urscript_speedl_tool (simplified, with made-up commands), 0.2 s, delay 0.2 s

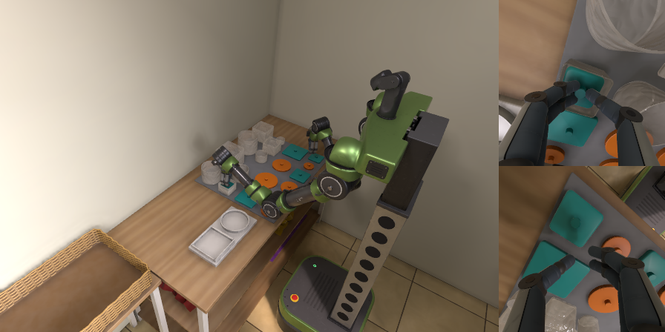R 428 1128 1584, 0 100 0, 10 0 -100, 19, tips 0 -19 146, 12 18 147, -12 18 147. L -61 1146 1285, -1 100 0, 33 1 94, 9, tips 0 14 144, 12 -12 146, -12 -13 146. Base. Camera 2009, 3 63 78, 100 -5 0

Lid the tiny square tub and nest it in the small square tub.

right: speedl(in_tool([0.047, -0.013, 0.028, 0.00, 0.00, 0.00]), a=5)
right: rq_move(215)
right: set_thumb([0.000, 0.000, 0.000])
right: set_index([0.000, 0.000, 0.000])
right: set_middle([0.000, 0.000, 0.000])
left: speedl(in_tool([-0.003, -0.001, -0.049, 0.00, 0.00, 0.00]), a=5)
left: rq_move(220)
left: set_thumb([0.000, 0.005, 0.000])
left: set_index([0.000, -0.008, 0.000])
left: set_middle([0.000, 0.000, 0.000])
set_base([0.000, 0.000, 0.00])
